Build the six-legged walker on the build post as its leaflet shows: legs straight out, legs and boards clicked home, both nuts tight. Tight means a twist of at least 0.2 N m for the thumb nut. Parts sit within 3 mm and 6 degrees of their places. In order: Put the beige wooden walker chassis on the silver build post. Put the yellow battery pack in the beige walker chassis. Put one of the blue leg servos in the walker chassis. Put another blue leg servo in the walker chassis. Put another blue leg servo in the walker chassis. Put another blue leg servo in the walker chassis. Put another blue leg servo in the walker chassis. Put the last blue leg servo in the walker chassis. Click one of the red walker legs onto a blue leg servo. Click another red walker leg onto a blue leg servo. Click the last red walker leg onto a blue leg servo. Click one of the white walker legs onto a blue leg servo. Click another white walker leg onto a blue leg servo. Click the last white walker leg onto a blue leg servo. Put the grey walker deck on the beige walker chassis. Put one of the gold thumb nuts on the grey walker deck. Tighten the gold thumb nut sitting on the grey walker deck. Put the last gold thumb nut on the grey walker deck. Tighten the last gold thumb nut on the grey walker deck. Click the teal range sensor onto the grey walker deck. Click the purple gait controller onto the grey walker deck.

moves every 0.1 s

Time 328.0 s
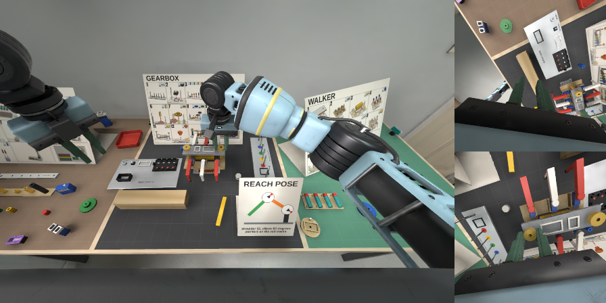C549 R492600341499600500401499514025e557557300 L416574309500600500560500580024e362540258 E500549

R500500499500553501500
R499500499500553501500
R499500499499553501500e498504499
R499500499499552501500
R499500499500552500500
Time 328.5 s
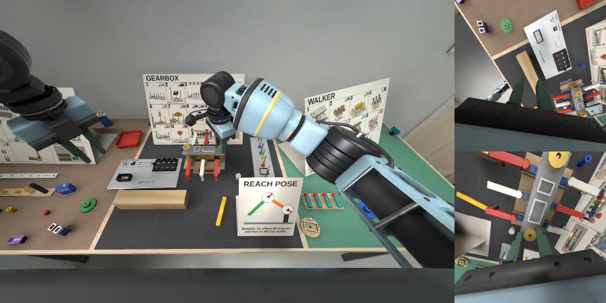C549 R492600341499600500451500587025e556560299 L416574309500600500560500580024e362539258 E500549

R499500499500553500500
R499500499500549501500e498505499
R499500500500530501500
R499500500500511500500
R500500500500502500500
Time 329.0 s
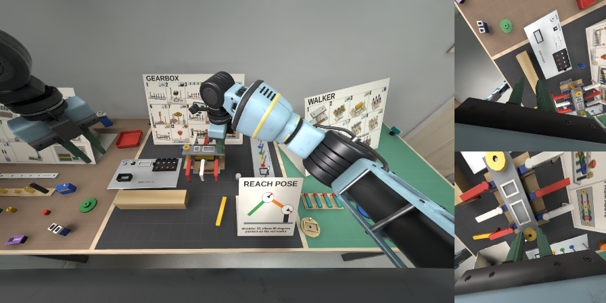C549 R492601341499600500516500599025e555562299 L416574309500600500560500580024e362540258 E500549

hold
R500500500500500500515
R500500500500500500508
hold
R500500500
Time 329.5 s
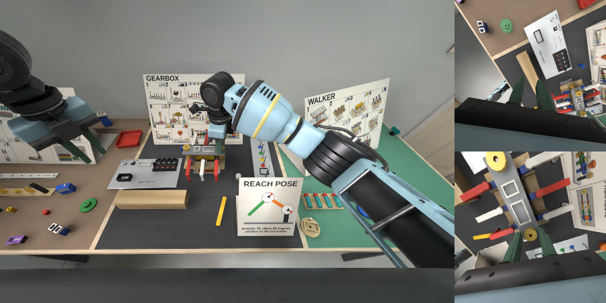C549 R492601341499600500516500599033e555562299 L416574309500600500560500580024e362540258 E500549

R500500500500496500500
R500500500500477500500
R500500500500458500500
R500500500500449500500
R500500500500447500500e504491502
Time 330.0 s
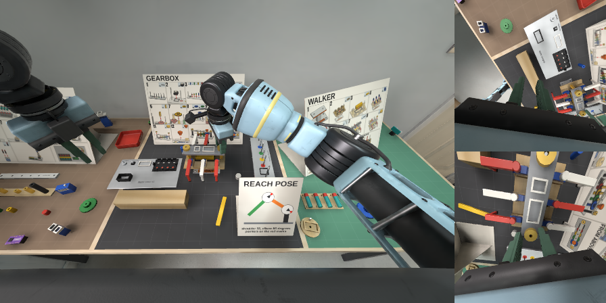C549 R492601341499600500463500593033e556561299 L416574309500600500560500580024e362540258 E500549

R500500500500447500500
R500499500500447500500
R500500500500447500500
R500500501501447500500
R500500500500448499500e502493501
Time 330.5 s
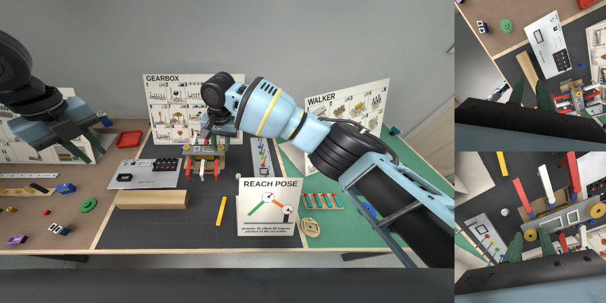C549 R492601341499600500400499508033e557558300 L416574309500600500560500580024e362540258 E500549

R500499500500448499500
R500500500500447500500
R500500500500447500500
R501500500500447499500
R500500500500447499500e503493500
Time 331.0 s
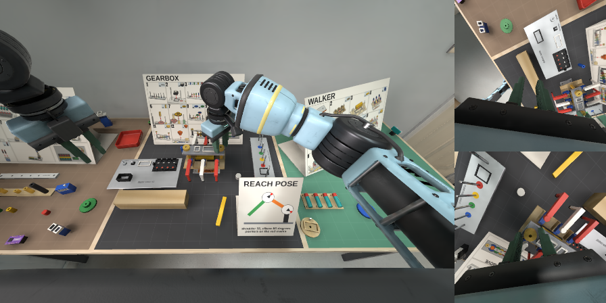C549 R492600341499600500440499420033e558555300 L416574309500600500560500580024e362540258 E500549

R500500500500447500500
R500499501500447500500
R500500500500448500500
R500500500500448500500
R500500500501447500500e502494501
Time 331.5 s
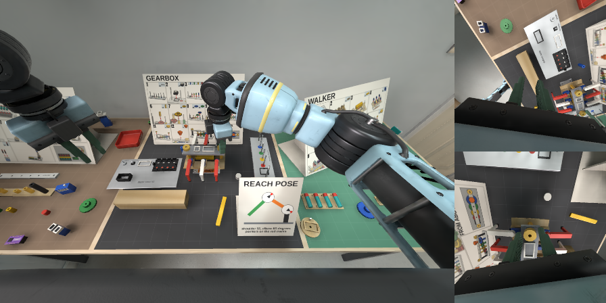C549 R492600341499600500536500407033e558553301 L416574309500600500560500580024e362540258 E500549

R500500500501447500500
R500500500500447499500
R500500500500447499500
R500500500500447500500
R500500500500447500500e501495501
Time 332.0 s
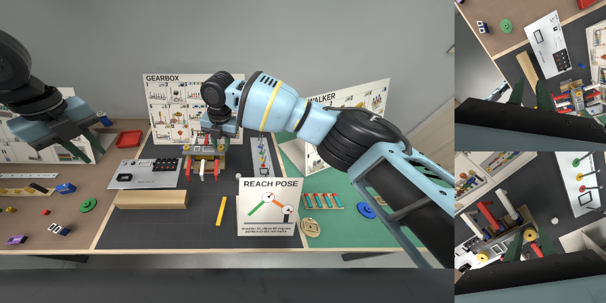C549 R492600341499600500598501481033e559551301 L416574309500600500560500580024e362539258 E500549

R500500500500447500500
R500500500501451500500
R500500500501470500500
R500500500500490500500
hold
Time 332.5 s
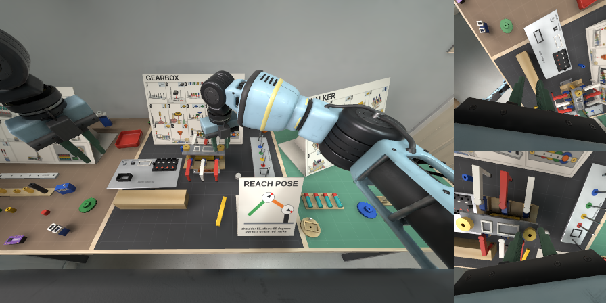C549 R492600341499600500593501538033e559550301 L416573309500600500560500580024e362539258 E500549

hold
R500500500500500500480
hold
hold
hold
R500500500500504500500
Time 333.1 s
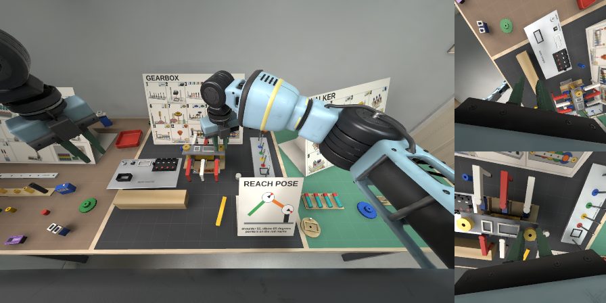C549 R492600341499600500593501538024e559550301 L416573309500600500560500580024e362539258 E500549

R500500500500523500500
R500500500500543500500e499500500
R500500500500552500500
R500500500500554500500
R500500500500554501500
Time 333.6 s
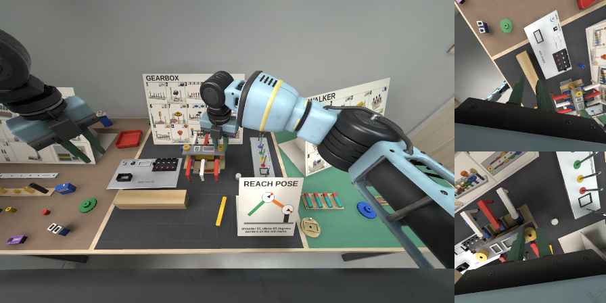C549 R492600341499600500597501474023e558551301 L416573309500600500560500580024e362539258 E500549

R500500500500554501500e500501500
R500500500499554501500
R500500500500554501500
R500500500500554500500
R500500500500554501500e500502500
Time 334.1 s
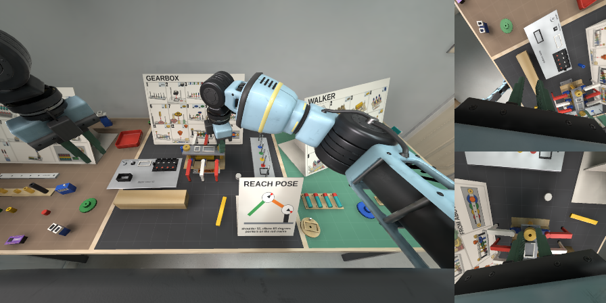C549 R492600341499600500517500401023e558553301 L416574309500600500560500580024e362540258 E500549

R500500500500554501500
R500500500500554500500
R500500500500554500500e500503499
R500500500500554501500
R500500499500554501500
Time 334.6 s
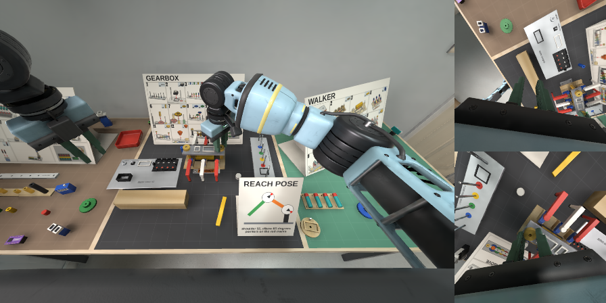C549 R492600341499600500424500435023e558554300 L416574309500600500560500580024e362539258 E500549

R500500499500554501500
R500500499499554501500e498503500
R500500499499554501500
R500500499499554501500
R500500499500550501500
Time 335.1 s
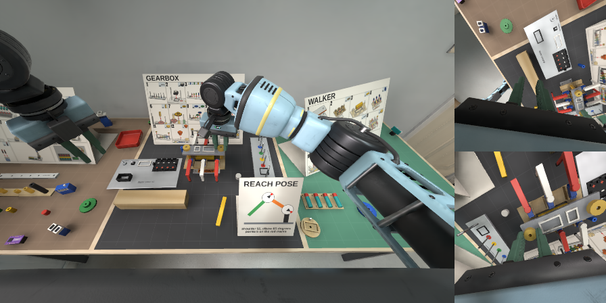C549 R492600341499600500402499522023e557557300 L416574309500600500560500580024e362540258 E500549

R500500499500531501500e499501501
R499500500500511500500
hold
hold
R500500499500513500500
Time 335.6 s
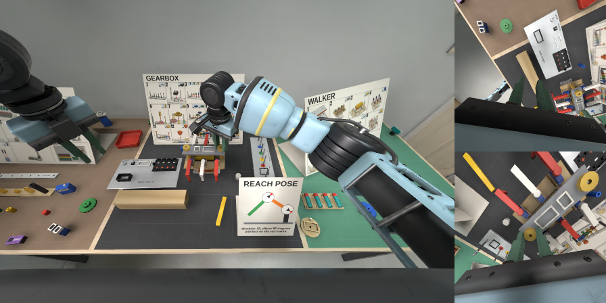C549 R492600341499600500417499556023e557558300 L416574309500600500560500580024e362540258 E500549

R500500499500523500500
R500500500500517500500
hold
hold
hold
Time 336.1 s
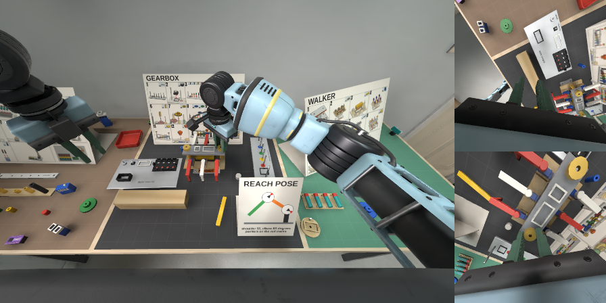C549 R492600341499600500431499572023e556559300 L416574309500600500560500580024e362540258 E500549

R500500500500501501514
R500500500500501501511
hold
hold
R500498500
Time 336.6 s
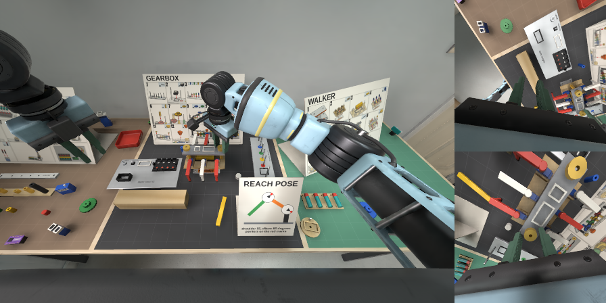C549 R492600341499600500431499573034e557559300 L416574309500600500560500580024e362539258 E500549

R501494499
R506489498500499500500
R515485495500497500500e515492503
R526484491500495500500e531487502
R536486488500493500500e543483500
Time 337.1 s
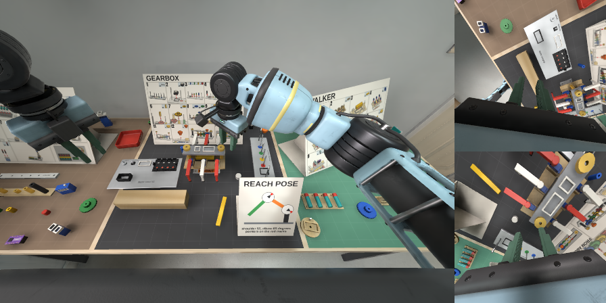C549 R501593338499600501427498568034e565555300 L416574309500600500560500580024e362540258 E500549

R543487486499492500500e548484497
R546488484499492500500e549489493
R546489484499492500500e549486489
R546488484499491500500e547485486
R546489483499491499500
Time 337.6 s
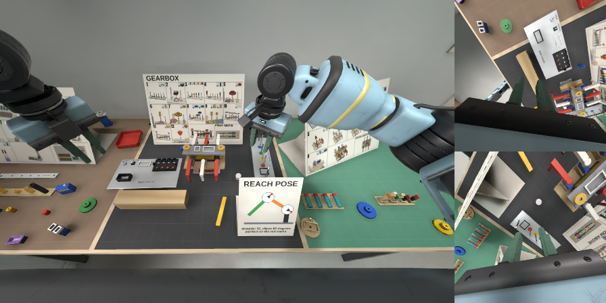C549 R523587330498600500418498557034e592547295 L416574309500600500560500580024e362540258 E500549

R546489483499491499500
R546489484499491500500
R547489484499491500500
R547489484500491500500
R546489484500491500500
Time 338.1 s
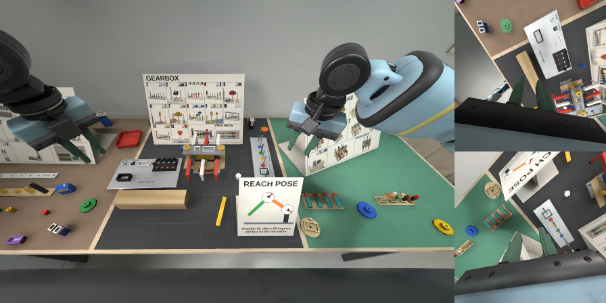C549 R551581320498600500409498541034e614546283 L416574309500600500560500580024e362540258 E500549

R546489484499492499500e533492470
R545489484499492499500
R544489485499492500500
R542489485499492500500
R535491488500493499500
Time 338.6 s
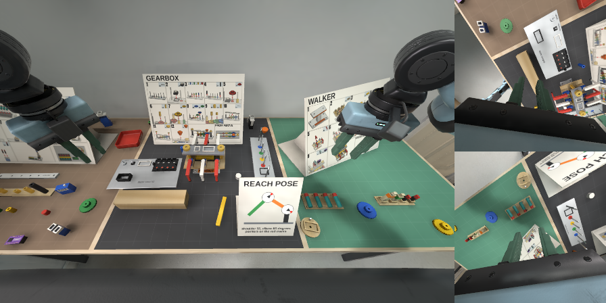C549 R575575312499600500403499526034e630543265 L416574309500600500560500580024e362540258 E500549

R524494492500495499500
R513497495
R505499498
R501500500500500500500
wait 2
B500499500
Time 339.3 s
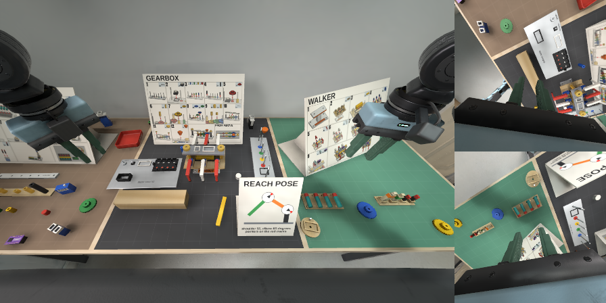C549 R580574310499600500403499523034e634542259 L416574309500600500560500580024e362539258 E500549

B501497500
B502495500
B504492500
B505489500
B505486500
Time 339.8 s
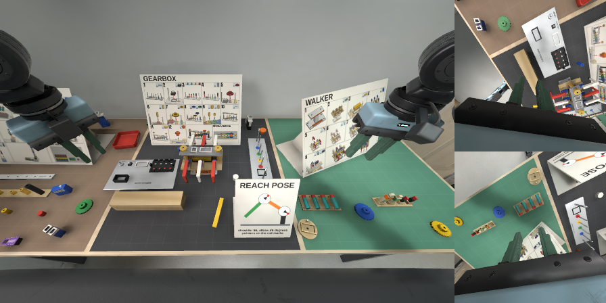C549 R581574310499600500403499523034e634542259 L416574309500600500560500580024e363540258 E500549

B506483500
B507481500
B509479500
B510476500
B510474499
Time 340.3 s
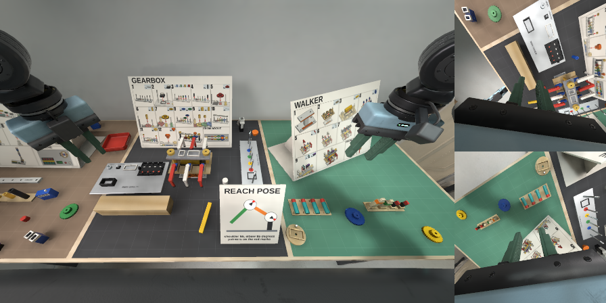C549 R581573310499600500403499523034e634542259 L416574309500600500560500580024e363540258 E500549

B511472499
B512470500
B512468500
B513467500
B514466500
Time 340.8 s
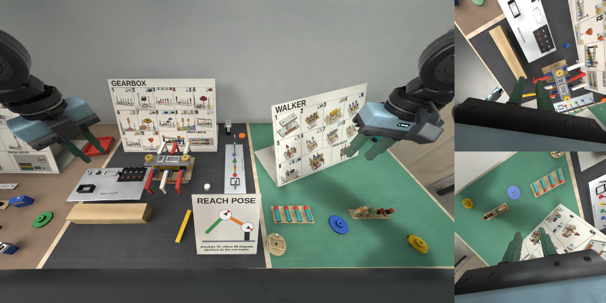C549 R580574310499600500403499523034e634542259 L416574309500600500560500580024e362539258 E500549

B514464500
B514463500
B515462500
B515462499
B515461499
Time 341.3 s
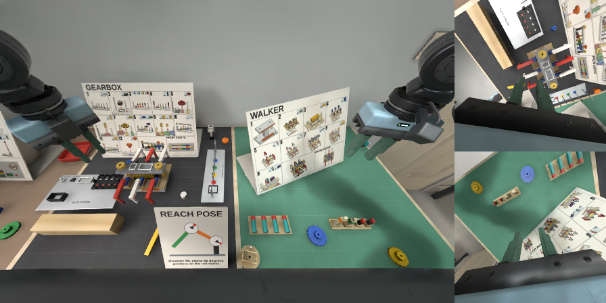C549 R580574310499600500403499523034e634542259 L416574309500600500560500580024e362540258 E500549

B515461500
B515461500
B515461500
B515461500
B515462500
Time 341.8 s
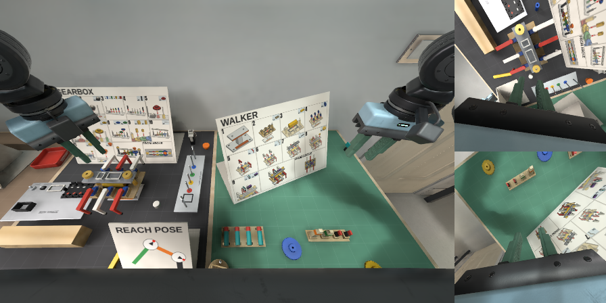C549 R580574310499600500403499523034e634542259 L416574309500600500560500580024e362539258 E500549

B515463499
B514464499
B514466500
B513467500
B512468500
